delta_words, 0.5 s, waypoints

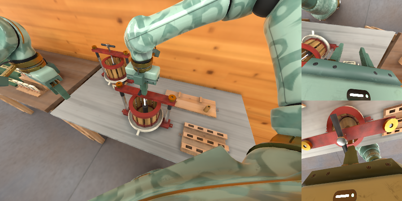R -27 312 297, 0 100 0, 94 0 -33, 0. L -360 298 274, 0 100 0, -90 0 45, 50. Base. Camera 1392, 0 78 63, 100 0 0

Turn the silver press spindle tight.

R left 40 away 52 tipaway 0 L right 0 B500500500
